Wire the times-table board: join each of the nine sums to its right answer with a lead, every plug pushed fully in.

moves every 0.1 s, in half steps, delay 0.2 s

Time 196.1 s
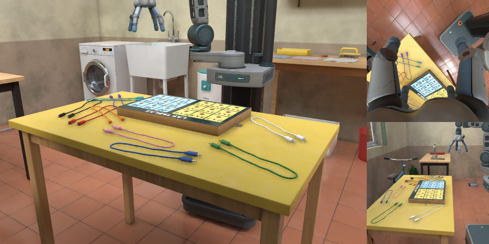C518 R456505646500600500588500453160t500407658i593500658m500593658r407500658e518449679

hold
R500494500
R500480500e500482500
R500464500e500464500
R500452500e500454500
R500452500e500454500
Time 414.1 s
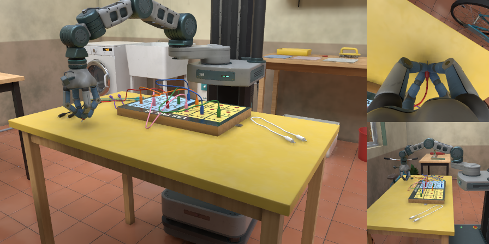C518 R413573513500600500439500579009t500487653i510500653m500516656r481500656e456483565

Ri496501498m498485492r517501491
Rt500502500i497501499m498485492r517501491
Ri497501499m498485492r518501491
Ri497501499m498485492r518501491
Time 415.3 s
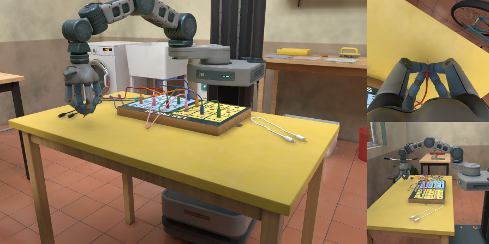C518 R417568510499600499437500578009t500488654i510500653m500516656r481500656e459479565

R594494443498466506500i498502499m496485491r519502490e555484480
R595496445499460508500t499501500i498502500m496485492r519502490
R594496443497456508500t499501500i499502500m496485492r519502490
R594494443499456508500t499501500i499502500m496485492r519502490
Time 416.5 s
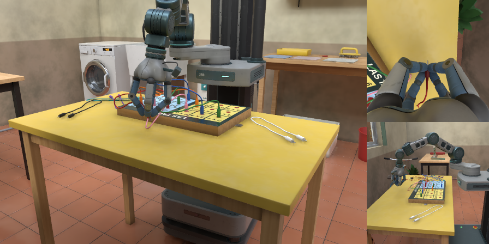C518 R476561479484598489401484496010t500487654i511500653m500516655r481500656e495470552

R593446508505448518500t499501500i500503500m495484491r519503489
R591446518507450518500t499501500i500503500m495484491r519503489
R590454530509450517500t499500500i500503501m495484491r519503489
R589462544509452517500t499500500i500503501m495484491r520503489
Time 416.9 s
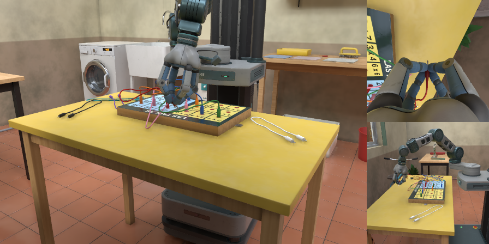C518 R496551477477596484413473458010t500487654i511500653m500516655r481500656e508463554

R584474558509454517500t499500500i500503501m495484491r520503489
R579486571509456517500t499501500i500503500m495484491r520503489
R574494579511458517500t499501500i500503500m495484491r520503489
R568496586511462515500t499500500i500503500m495484491r520503489e528480552
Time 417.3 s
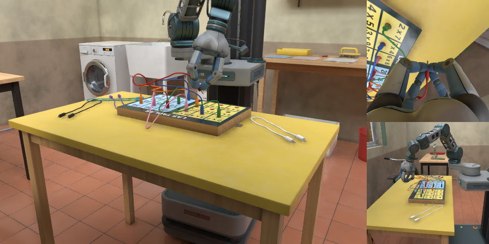C518 R515542486472594480438466429010t500487654i511500654m500516655r481500656e518455562

R564500590509464515500t499500500i500503500m495484491r520503489e526486554
R556502592509468513500t499500500i501503500m495484491r520503489
R550516589509472513500t499500500i501503501m495484491r520503489
R541540579509476511500t499500500i501504501m495484491r520503489
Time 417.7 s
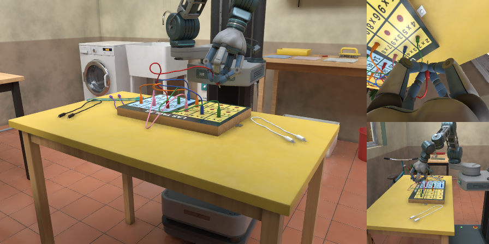C518 R531541506466591476469466411010t500487654i511500654m500516655r481500656e525449577

R530564562507482508500t499500500i500504501m495484491r520503489
R519582539t499500500i500504500m495484491r520503489
R509584521t499500500i500504500m495484491r520503489
R505570508t499500500i500504500m495484491r520503489
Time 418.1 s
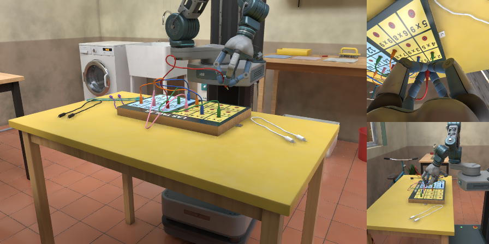C518 R538549521463590475486468406010t500487654i512500655m500516655r481500656e529449581

R502546504t499500500i500504500m494484491r520503489
R500522500t499500500i500504500m494484491r520503489
R500508500t499500500i500504500m494484491r520503489
R500502500t499500500i500504500m494484491r520503489
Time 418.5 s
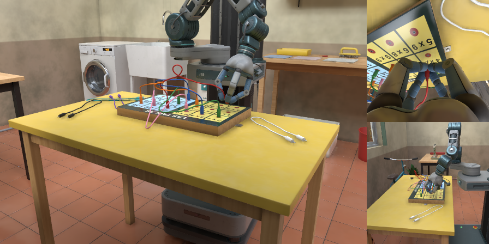C518 R540564523463590475486468406010t500487654i512500654m500516655r481500656e534455578

Rt499500500i500504500m494484491r520503489
R500500500t499500500i500504500m494484491r520503489
Rt499500500i500504500m494484491r520503489
Rt499500500i500504500m494484491r520503489
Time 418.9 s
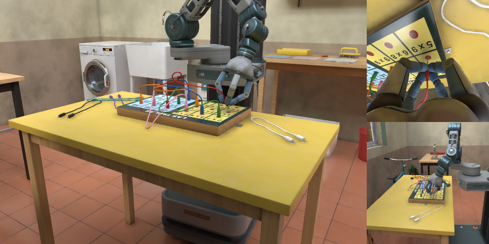C518 R540565523463590475486468406010t500487654i512500654m500516655r481500656e534455577

Rt499500500i500504500m494484491r520503489
Rt499500500i500504500m494484491r520503489
Rt499500500i500504500m494484491r520503489
Rt499500500i500504500m494484491r520503489
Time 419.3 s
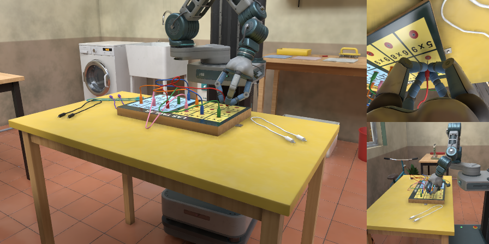C518 R540565523464590475486468406010t500487654i512500654m500516655r481500656e534455577

Rt499500500i500504500m494484491r520503489
Rt499500500i500504500m494485491r520503489
Rt499500500i500504500m494485491r520503489
Rt499500500i500504499m494485491r520503488
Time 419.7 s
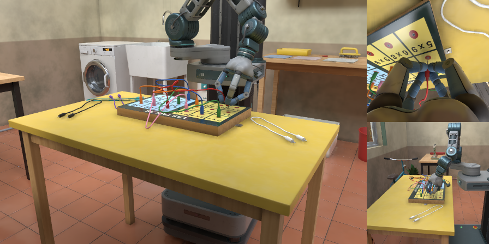C518 R540565523464590475486468406010t500487654i512500654m500516655r481500656e534455577

Rt499500500i500504499m494485491r520503488
R502504500t499500500i500504500m494485491r520503489
R504508500502500502500t499500500i499504500m494485491r520503489
R502512498t499500500i499504500m494485491r520503489
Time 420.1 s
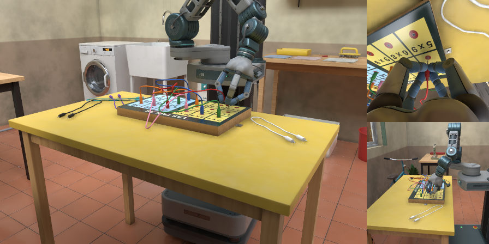C518 R540565523464590475486468406010t500487654i512500654m500516655r481500656e534455577

R498512496t499500500i499504500m494485491r520503489
R494510496t499500500i500504500m494485491r520503489
R492508497t499500500i500504500m494485491r520503489
R492508497t499500501i499504500m494485492r520503489
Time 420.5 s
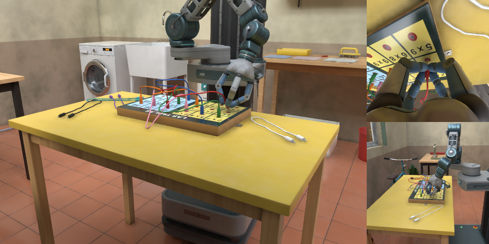C518 R540567523463590476486469406010t500487654i512500654m500516655r481500656e535457576

R494508496t499500501i499504500m494485492r520503489
R498508498t499500500i499504500m494485491r520503489
R500508500t499500500i500505500m494484491r520503489
R504506502504500494500t499500500i500505500m494484491r520503489
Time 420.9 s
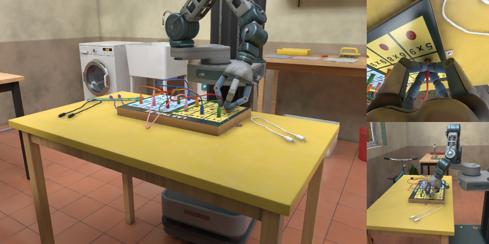C518 R539569522463590476486469406010t500487654i512500654m500516655r481500656e535457575

R504500504509500485500t499500500i500505500m494484491r520503489
R506498504514500477500t499500500i500505500m494484491r520503488
R508496505520500471500t499500500i499505500m494484491r520503489
R508496505518498473500t500504498i491500495m500486493r516500493
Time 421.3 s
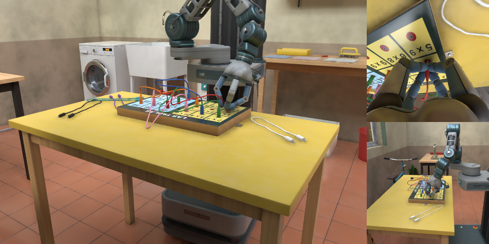C518 R539569523467592479484473405010t500486654i512500654m500516655r481500656e533456575

Rr515500493
R504500502504500494500t500504498i492500495
R504502502502500498500i494500496
R502502502
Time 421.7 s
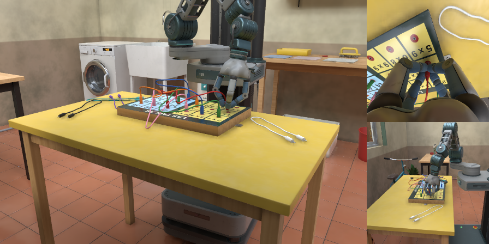C518 R540568523482598489481485403009t500488653i509500653m500516655r482500656e525454574

hold
R502502502502500498500
R502500502509500485500t500497501i502500501m500495497r506500497
R502498502516500475500t500494503i507500503m500501500r501500500
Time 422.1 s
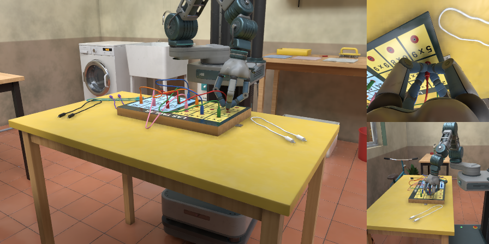C518 R540568524483598489481486403008t500488653i509500652m500515655r482500656e525454574

R500500502516500475500t500496502i504500502m500498499r503500499
R500502500511500483500t500502499i496500498m500491496r510500495e476512494
R500504500505500492500t500507496i489500494m500486492r515500492
Rm500487493r513500493
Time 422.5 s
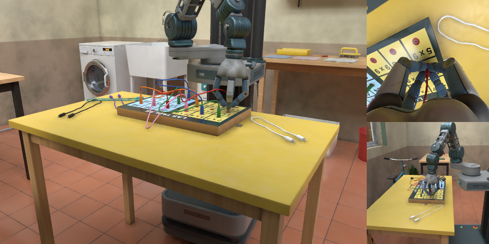C518 R541568524496600498480497402013t500484655i513500654m500516655r482500656e519454573

Rt500502500i496500498m500493497r507500497
hold
Rt500503499i494500497m500492496r509500496
Rt500504498i492500496m500490495r511500495
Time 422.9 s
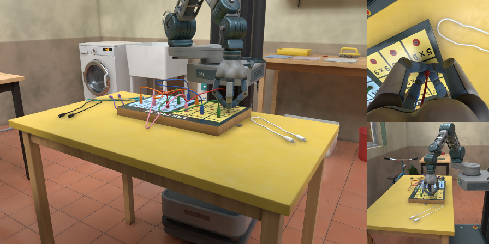C518 R541568524499600500480500402008t500486654i512500653m500513654r485500655e518455573

Rt500505497i490500495m500488494r513500493
R500502500
Ri491500495
hold
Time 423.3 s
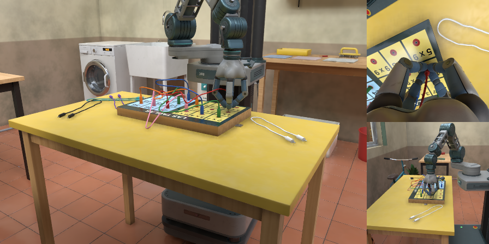C518 R541568524499600500480500402008t500486654i512500654m500513654r485500655e517455573

Rt500508495i486500491m500483490r517500489
R500502498t500517489i474500481m500472479r529500479
R498502496t500520487i470500477m500467475r534500475
R500504498i470500477m500467475r534500475
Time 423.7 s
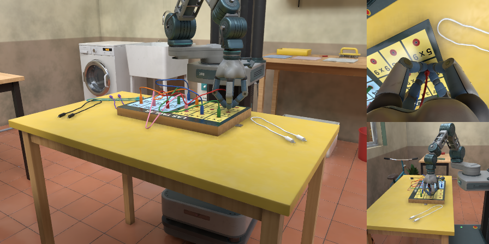C518 R541568524499600500480500402007t500487654i511500654m500513654r485500655e517455573

R500506500r534500474
R500512500
R500518500
R500522500
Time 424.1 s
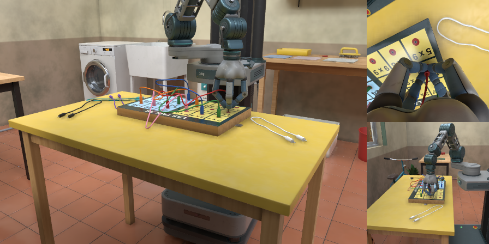C518 R541568524499600500480500402005t500488653i510500653m500512654r486500654e518455572

R500522500
R500528500
R500530502
R500526502
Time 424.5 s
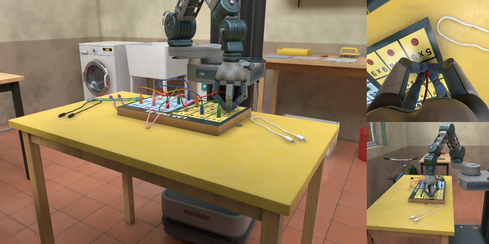C518 R541570524499600500480500402005t500488653i510500653m500512654r486500654e518457571

R500526502
hold
R500524502
R500516502
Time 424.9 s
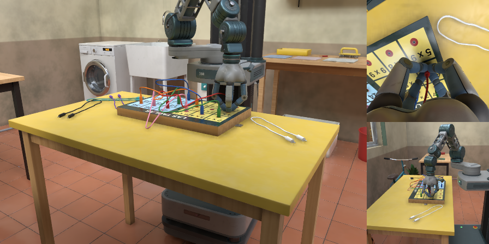C518 R541571523499600499480499402005t500488653i510500652m500512654r486500654e518457571

R500508502
R500504502
R500500502
hold
R502500502
hold
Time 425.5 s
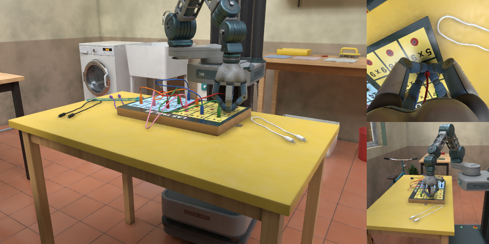C518 R541571523499600500480500402005t500488653i510500653m500512654r486500654e518457571

hold
R502498502
R502496502
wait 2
R500498500t500510495i484500490m500482489r518500489
R500500500t500500499i500500499m500500499r500500499
Rt500498500i502500500m500502500r498500500
Rt500496500i504500500m500504500r496500500
hold
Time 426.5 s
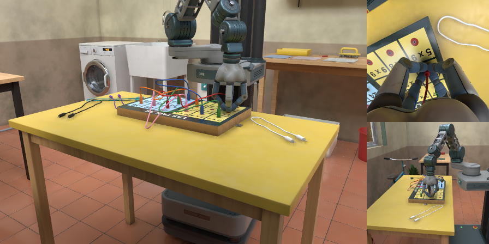C518 R541571524499600500480500402009t500486653i512500653m500514655r484500655e518456571

hold
R500496500t500497501i505500501m500504501r498500501
R500492500t500495503i507500503m500506502r496500502
R500482500t500494503i508500503m500507502r495500502
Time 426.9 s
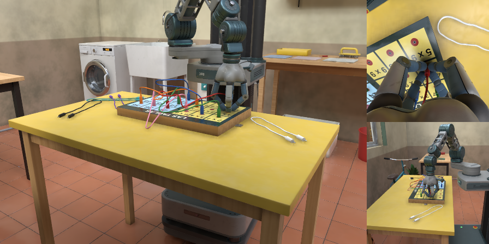C518 R541571524499600500480500402014t500483653i515500653m500517654r481500655e518456571

R500474500t500494503i507500503m500506502r495500502
R500474500i505500502
R500474500
R500456500i502500501
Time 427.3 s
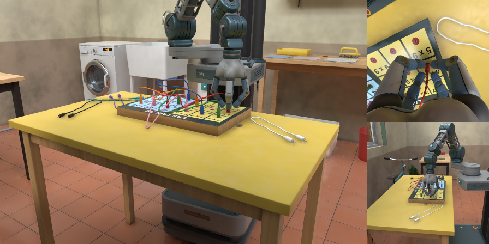C518 R541567524499600500480500402028t500477657i523500656m500524657r476500657e517455572

R496430502t500499500r499500500
R485414511500496500500
R465416522502492500500
R435438543502486500500
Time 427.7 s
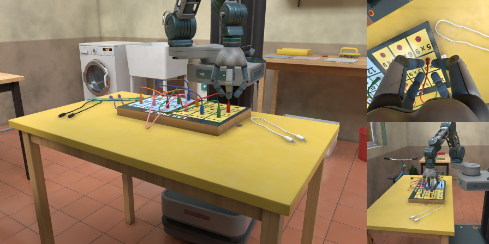C518 R540555524499600500480500402030t500475657i525500657m500525657r475500657e515450577

R410464560500482500500
R395484571500480500500
R391496574502478500500
R391500574502476500500
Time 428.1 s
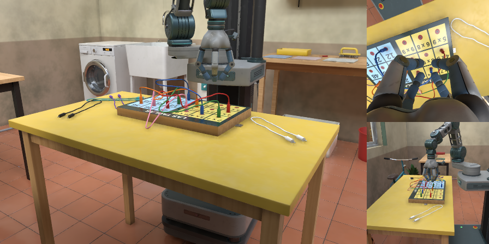C518 R525544534500600499491499400031t500475657i525500657m500525657r475500657e506443591

R389500574502476502500
R389500574502478502500
R391500572500478502500
R391500572500478500500
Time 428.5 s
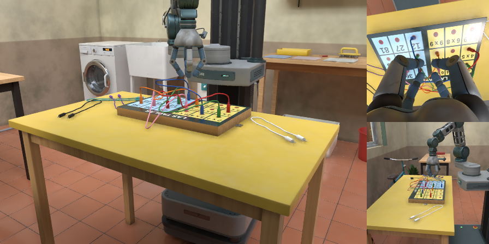C518 R502543550500600500508500400031t500475657i525500657m500525657r475500657e498439608

R389500574502476502500
R389500574502476502500
R389498574500476502500
R389498574500478502500e488508537
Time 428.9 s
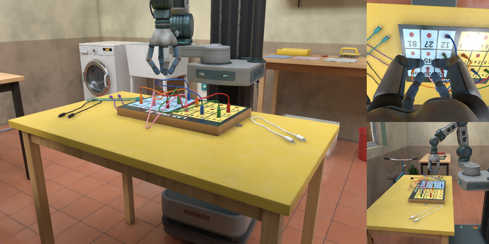C518 R478543565500600500525500403031t500475657i525500657m500525657r475500657e494438621

R389500572502478502500
R391504572502476502500
R388512570500476500500
R389532572500478500500
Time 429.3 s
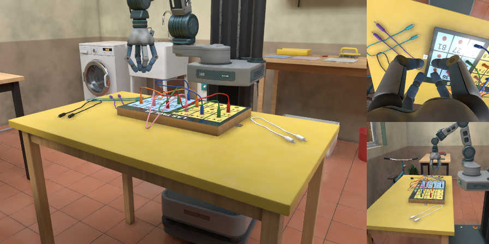C518 R452543582500600500543500410031t500475657i525500657m500525657r475500657e490439629

R389552574500478502500
R390570570500476504500
R396578565500478502500
R419578552500482502500
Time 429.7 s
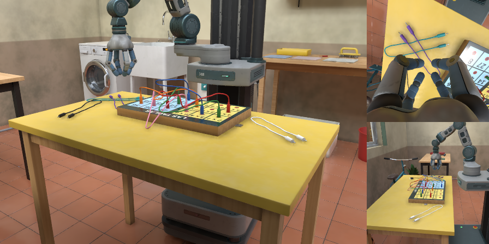C518 R431551596501600500556500417031t500475657i525500657m500525657r475500657e481443629

R444570534500488502500e444546500
R471546514500494504500
R490522503
R500508496
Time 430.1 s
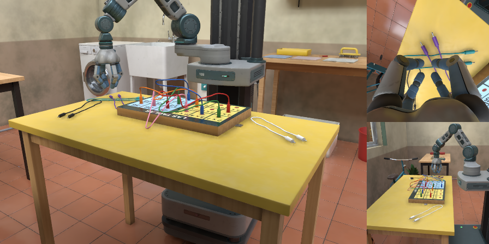C518 R415567607501600500565499424031t500475657i525500657m500525657r475500657e463454629

hold
R500502498
hold
hold
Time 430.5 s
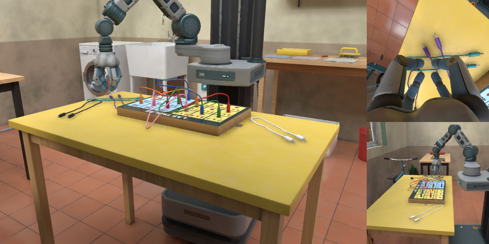C518 R415569606500600500565500424031t500475657i525500657m500525657r475500657e463454628

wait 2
R501502508
R501506516500502498500
R502514534500506498500
R503520544500506500500
R503526540500506500500
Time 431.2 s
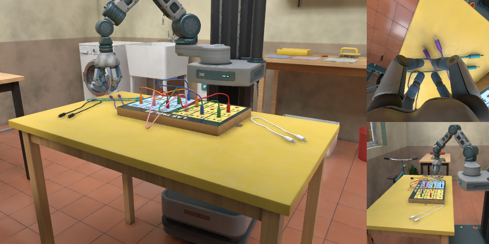C518 R415569609500600500564500423031t500475657i525500657m500525657r475500657e463454629

R502530524
R501526510
R502520504
R500514500
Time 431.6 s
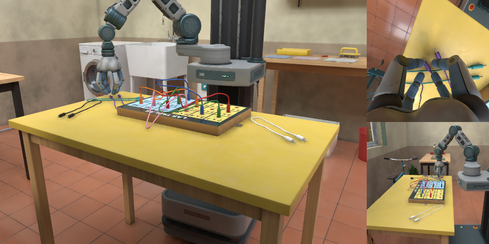C518 R415575615501600500561500421031t500475657i525500657m500525657r475500657e461456632

R500512500
R500510500
R500508500t500505500i495500500m500496500r504500500
hold
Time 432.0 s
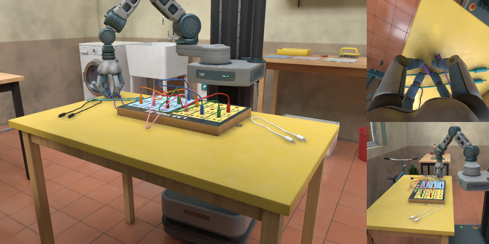C518 R415578616500600500562500421031t500475657i525500657m500525657r475500657e459458632

Ri495500500m500496500r504500500
Rt500505500i495500500m500496500r505500500
Rt500502499i497500499m500497499r503500499
R500498500t500506497i491500496m500491496r510500496
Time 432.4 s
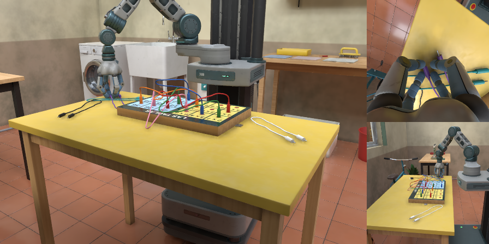C518 R415579616500600500561500421024t500479658i520500657m500522657r478500658e459458632

R500496500t500509495i486500492m500484492r516500492
R500492500t500510495i485500492m500483491r517500491
R500488500t500506497i491500494
R500484500t500499500i499500499m500487493r513500492
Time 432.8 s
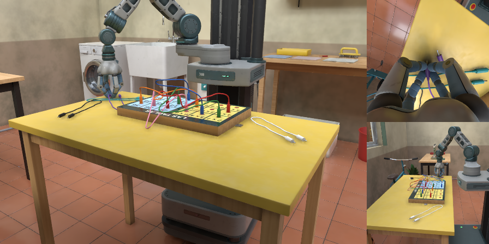C518 R415579616500600500562500421013t500486654i511500653m500518656r482500657e459458632

R502480500t500499500m500492496r509500495
R502480500
R500480500
R500488500
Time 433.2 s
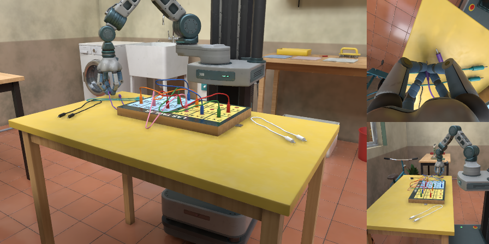C518 R416575616500600500562500421012t500487654i509500652m500518656r481500656e460456632

hold
hold
R500494500
R500482500
R502460498500502502500
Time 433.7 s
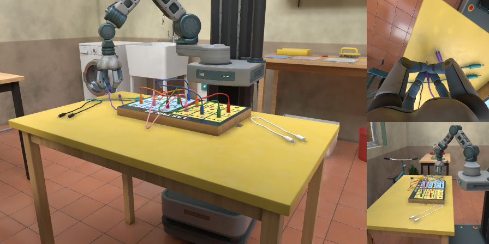C518 R416573616500600500562500421012t500487654i509500652m500518656r481500656e462455633

R510438495500506502500
R531420488500520506500
R553412478501538510500t500501500m500491495r510500495
R574410469501552514500t500502499i497500499m500489494r512500494
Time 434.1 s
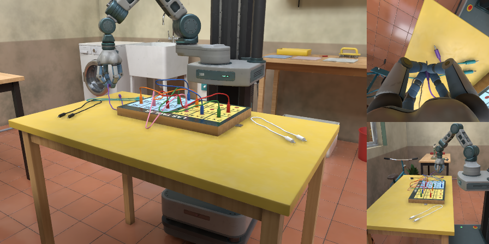C518 R416565615499600500560500420012t500487654i509500652m500518656r481500656e466451634

R588416464499562516500t500503499i496500498m500487493r514500493
R595434459497568518500i495500497m500486493r515500492
R597456457495570518500t500503498
R595480455491570519500
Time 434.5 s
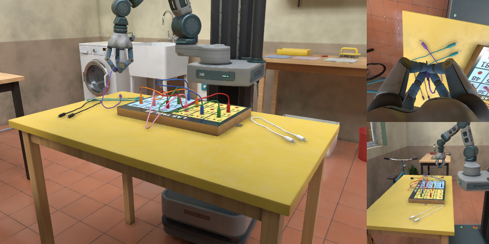C518 R430546610489599502529505404012t500487654i508500652m500518656r481500656e488439638

R591496456489568519500
R591502458487566521500e517500515
R591506456485566521500e510500495
R603510453480572523500
